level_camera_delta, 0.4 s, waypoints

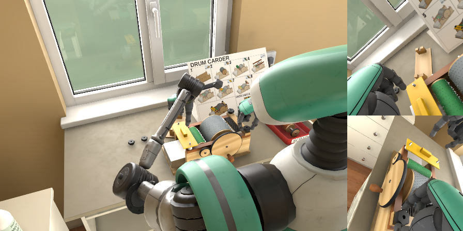R 253 668 809, 1 100 1, -100 1 -6, 13, tips 15 29 125, 15 68 125, 7 45 70, -9 41 62, -21 40 56. L 8 602 801, -2 100 -2, 32 -1 -95, 35, tips 15 -12 124, 15 -81 125, 7 -43 74, -10 -41 66, -21 -39 60. Base. Camera 1655, -3 59 80, 100 5 0

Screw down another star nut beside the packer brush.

R500500499500500500503t489499500i511501500m500500499r500500501l500500500 L500500500500500500501t500500500i500500500m500500500r500500499l500500500
